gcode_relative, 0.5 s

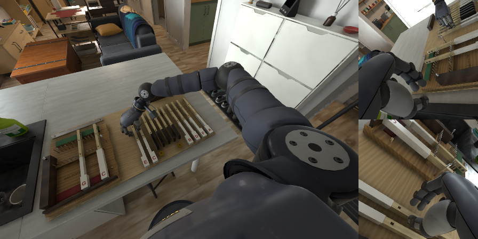R 521 -52 960, 0 4 -100, 8 100 4, 14, tips 15 32 125, 24 61 125, 6 62 125, -10 41 66, -21 39 59. L 520 441 1132, 11 -27 -96, -35 89 -29, 14, tips 15 -32 124, 23 -61 125, 6 -61 125, -10 -40 66, -21 -39 59. Base. Camera 113 -41 1501, 51 -34 -79, -55 -83 0

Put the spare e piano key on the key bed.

T1 G91 G1 X0.2 Y0.3 Z-13.3 A0.0 B0.0 C0.0 S13.9
T2 G91 G1 X0.0 Y0.0 Z0.0 A0.0 B0.0 C0.0 S13.9
